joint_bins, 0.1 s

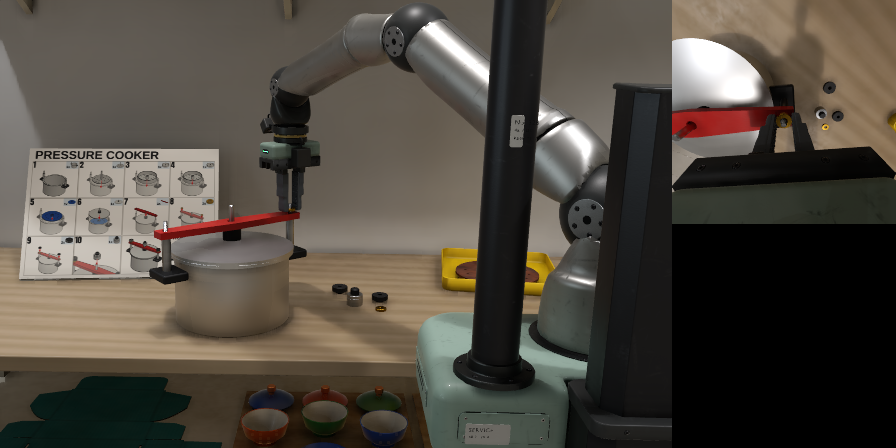R joints -43 52 -9 59 8 70 -5, 563 423 203, 0 0 -100, 64 -77 0, 20. Torso joints 580. Base. Camera -830 323 498, 97 1 -23, 1 -100 2

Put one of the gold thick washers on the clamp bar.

128 128 128 128 128 128 128 29 128 128 128 128
